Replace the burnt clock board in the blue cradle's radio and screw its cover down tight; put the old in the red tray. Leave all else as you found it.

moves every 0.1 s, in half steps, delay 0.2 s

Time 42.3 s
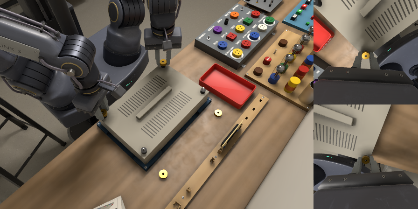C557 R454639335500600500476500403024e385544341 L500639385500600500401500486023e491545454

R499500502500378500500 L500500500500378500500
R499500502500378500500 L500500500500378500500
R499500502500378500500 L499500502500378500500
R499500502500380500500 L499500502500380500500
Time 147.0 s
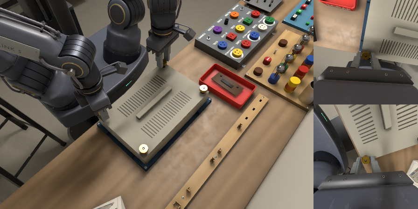C557 R454639335500600500570500428029e385544340 L500639385500600500460500408029e494545455

R499500502500378500500 L499498502500378500500
R499500502500378500500 L499500502500378500500
R497498501500380500500 L497500501500382500500
R500498500500380500500 L497498501500380500500
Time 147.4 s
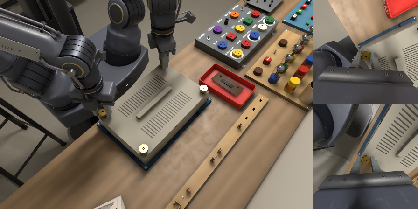C557 R454639335500600500599500510029e385544340 L500639385500600500547500412029e493545454

R499500502500388500490 L499498502500388500491
R499500502500430500500 L500500500500430500500
R499498502500476500500 L500500500498476499500
L497498501498496499500
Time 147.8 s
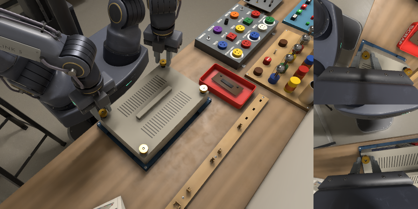C557 R454639335499600500560501580029e385544339 L500639385500600500597500474029e493545454

hold
L499498502500500500493
R497498501501500498494
hold
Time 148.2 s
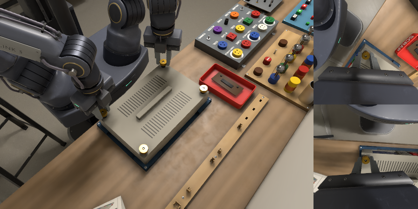C557 R454639335499600500556501583024e385544339 L500639385500600500598500479024e492545454

hold
R497498501500550500500 L499498502500550500500e509504501
R497498501500600500500 L499498502500600500500
R499498502499618502500 L499498502500616500500
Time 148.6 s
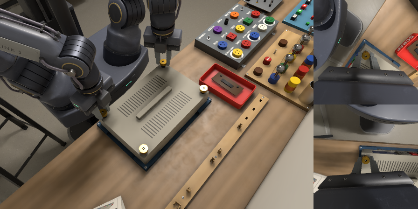C557 R454639335500600500556500583023e385544340 L500639385500600500598500479023e492545454

R497498501499618502500 L499498502500618500500
R497498501498618499500 L499498502500618500500
R497498501498622499500 L499498502500622500500
R497498501500622500500 L499498502501622498500
